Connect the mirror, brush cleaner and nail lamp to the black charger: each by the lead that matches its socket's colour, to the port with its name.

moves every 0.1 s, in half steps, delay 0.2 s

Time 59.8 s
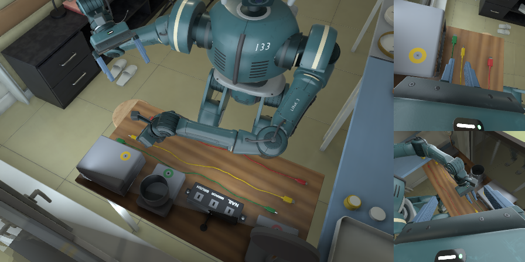C556 R446648403547564439421500439110e412679472 L442712387444577530548501588024e546674355

L490498506503494503520
L475494514504488510500
L456486526505478517500
L440478534507468526500
L433472535509462532500
L433468530509460535500
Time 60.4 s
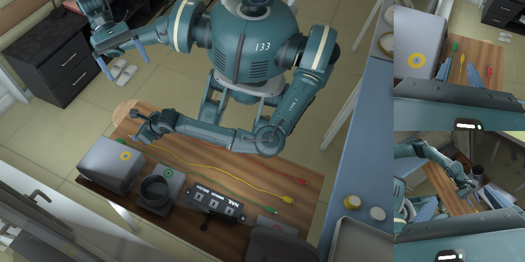C556 R446648403547564439421500439110e412679472 L437711390435572526539501592043e545675357

L441472512508464530500
L452480497507472523500
L470492487503482513500
L484500482501492507500
L494502490500498503500
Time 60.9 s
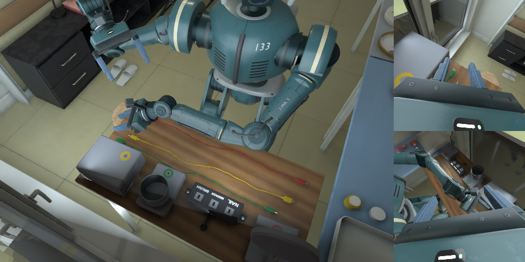C556 R446648403547564439421500439110e412679472 L420704395413549506507500600044e538684368

L499502496
hold
hold
hold
Le499492496
Le498476486
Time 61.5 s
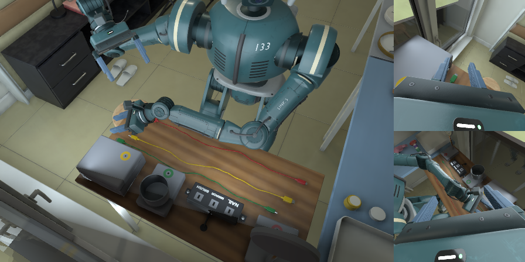C556 R446648403547564439421500439110e412679472 L418704393412547503503500600044e538685369

Le496462480
Le493456480
L500504500500500500487e494462484
L499510498e495482494
L497518500e497500503
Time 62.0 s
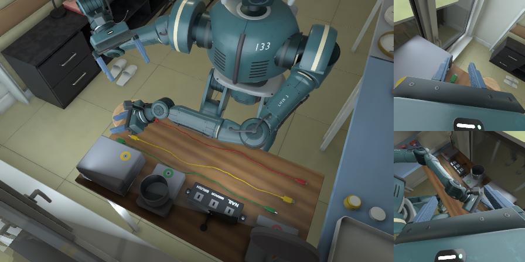C556 R446648403547564439421500439110e412679472 L418704393412547503503500600044e537678365

L496528501
L494536500500498500500
L496540498
L497540500
L497538500
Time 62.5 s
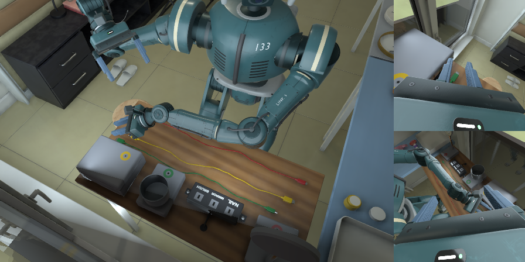C556 R446648403547564439421500439110e412679472 L417711393412547502502500600031e536678367

L497538500
L497540500
L497538500
L500534500
L500532500
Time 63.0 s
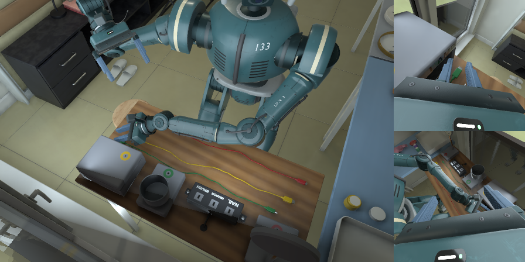C556 R446648403547564439421500439110e412679472 L416722393412547502502500600031e536685371

L500528500e495502507
L500520500e494496502
L500512500e496496501
L500508500e497496500
hold
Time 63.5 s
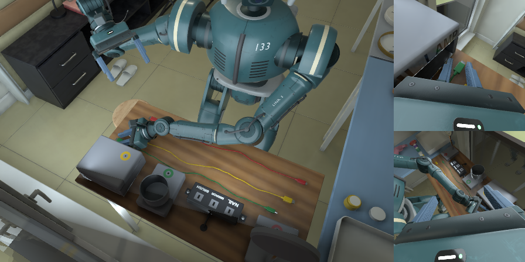C556 R446648403547564439421500439110e412679472 L416730393412547502502500600031e535687373

hold
L500500500500500500469
hold
L500500500
hold
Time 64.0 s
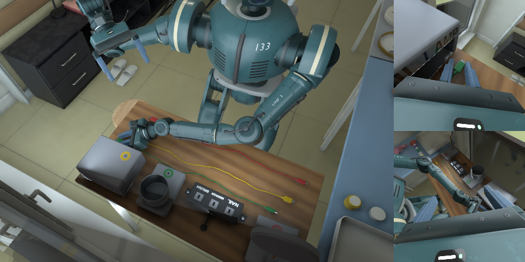C556 R446648403547564439421500439110e412679472 L416731393412547502502500600022e535687373

hold
hold
L503486500
L510472499
L524450497
L539434495504496499500
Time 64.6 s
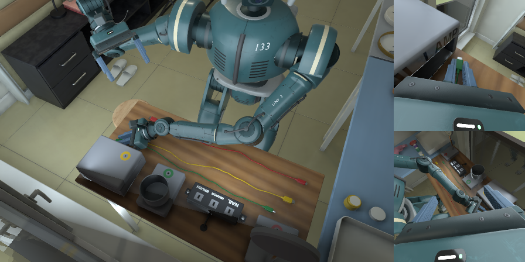C556 R446648403547564439421500439110e412679472 L416729393412547502502500600016e535686373

L557426489517484495500e543484449
L574430481529472493500e551494452
L578442474539462490500
L576456471545456487500
L571466469548452487500
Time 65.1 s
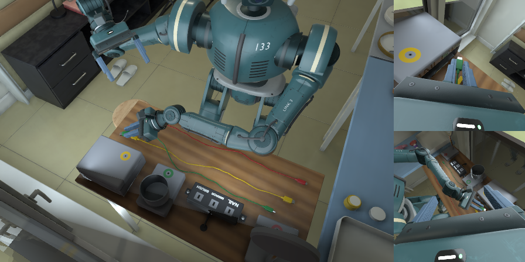C556 R446648403547564439421500439110e412679472 L429712390413549497490488599016e545683361

L567472465549450486500
L566478463552448486500
L563484463550448488500e523516499
L562488461550448488500
L561490460552450486500
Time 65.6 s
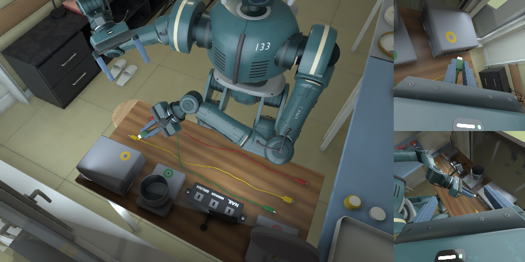C556 R446648403547564439421500439110e412679472 L449702381424563486447452570016e556689358

L559492458552450486500
L558494457551448485500
L555498457551448485500
L555500454549450486500
L556500451550450488500
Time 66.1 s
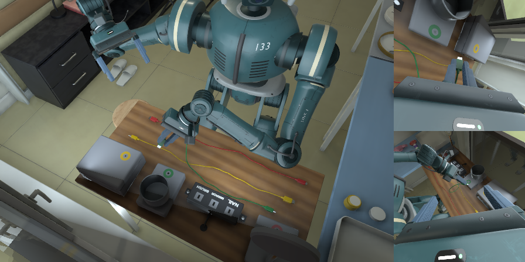C556 R446648403547564439421500439110e412679472 L466698369439578487420440509016e561693358

L553502451550450488500e528496483
L553506448549450486500e535488477
L552508441549452486500e540484476
L549514441548452487500e539492484
L547520435546454489500
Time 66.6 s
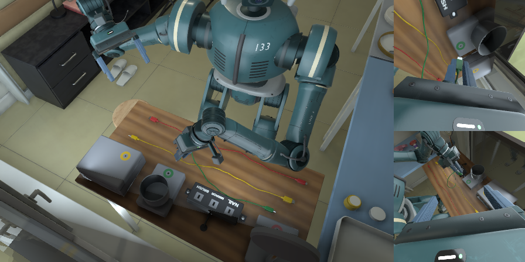C556 R446648403547564439421500439110e412679472 L482699356453588501426461445016e568694356

L543532433539462490500
L537542436530470492500
L526546448517480495500
L515546466
L507536481
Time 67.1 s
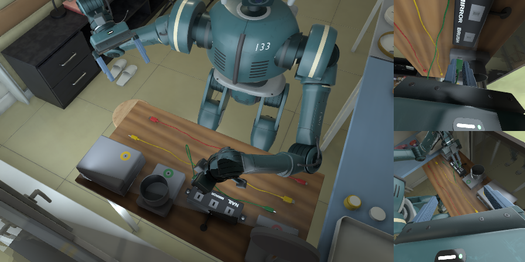C556 R446648403547564439421500439110e412679472 L494706338458589520452497412016e577694353

L502524490
hold
hold
hold
L500500500
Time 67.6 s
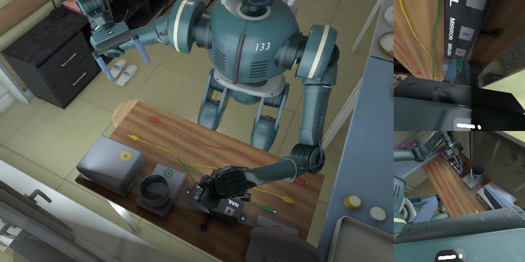C556 R446648403547564439421500439110e412679472 L496714333458588521455500411016e579696354

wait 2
L500506500500498497500
L500512500
L500514500499498498500
L500514500
L500514500
L500514500
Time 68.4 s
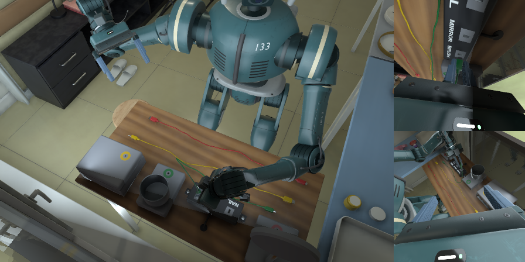C556 R446648403547564439421500439110e412679472 L496716333459589520456500410016e579696355

L500512500
L500512500
L500516500500500497500
R500502500 L500520500
L500522500
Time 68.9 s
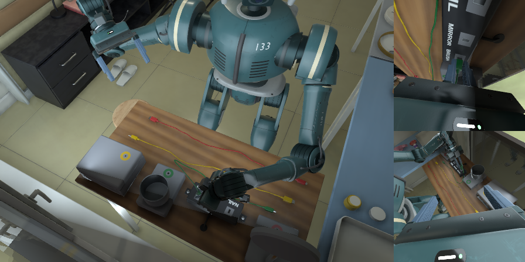C556 R446648404547564439421500439110e412679472 L496719333459589519457499410016e580697355

L500526500
L500530500
L500528500
L500528500
L500526500
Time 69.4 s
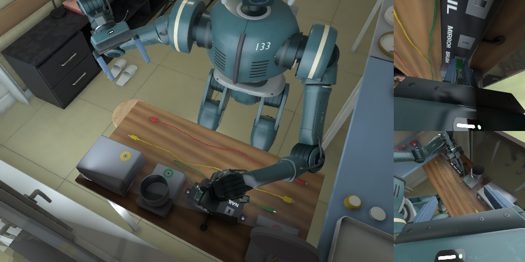C556 R446648404547564439421500439110e412679472 L496721333459589520456500410016e580698356

L500518500
L500508500
L500500500
L500496500
L500494500
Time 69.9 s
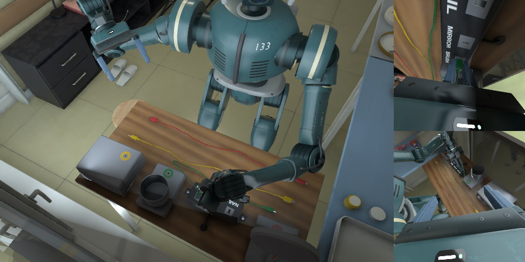C556 R446648404547564439421500439110e412679472 L496721333459589520456500410016e580698356

hold
hold
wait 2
L500498500501500502516
L500500500
L501502502500500500500
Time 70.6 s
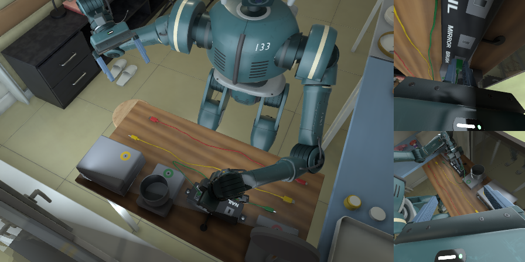C556 R446648404547564439421500439110e412679472 L496721333460590519457500410016e580698355

hold
hold
hold
L502502499
hold
hold
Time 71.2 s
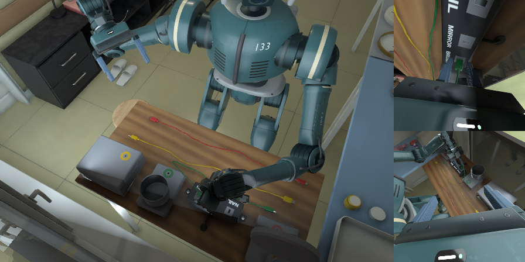C556 R446648404547564439421500439110e412679472 L496721333460589520457500410032e580698356

hold
L504488499
R500500497500500500460 L511474498
R499498487500498500460 L523456499
R499496472500496500460 L535442501
R500496449501492502460 L551428503496504501500e542474479
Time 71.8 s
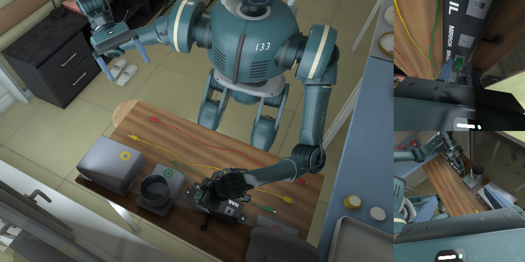C556 R446648403547564439421500439107e412679472 L497718332460589519457500410032e581697355

R503498431501490502460 L560420508493506504500e566458472
R508504424500492500460e485458471 L562424510488510508500e575454474
R513510422498492501462e490496429 L560434511482514510500e578456482
R521512415498490501500e496510408 L557438511478516511500e573464492
R534518406500490500500e503510401 L563432511471522515500
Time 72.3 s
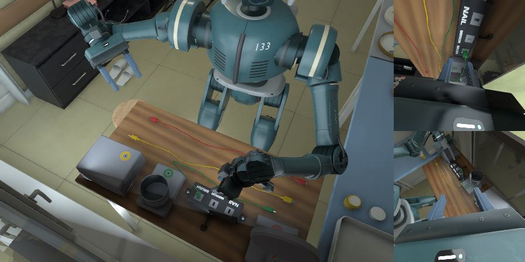C556 R447648389551565444425501433062e408667470 L511698334457589515453493412032e594688349

R546528398500492500500 L573428513462528520500
R556536397500492503500 L577430512456532523500
R566540402500492503500 L576432510453534525500
R571544411500492500500 L573436510452536527500e594492553
R576548417500492500500 L573442510450536525500e585506564
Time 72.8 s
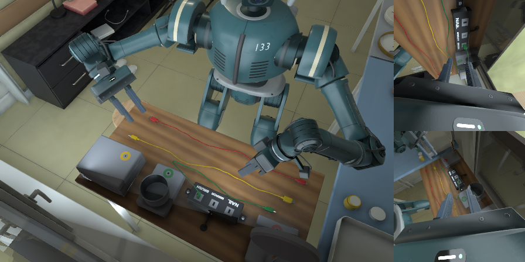C556 R456654362555566449432500427033e410671442 L530679337445583498439458433032e618681351

R581550426498494501500 L570448507449536526500e576516574
R585554433498494501500 L568452504449536526500e569520581
R589556440500494500500 L565458504450534525500
R593558445500494500500 L559464504453532525500
R598560451500492500500 L552472502460528522500
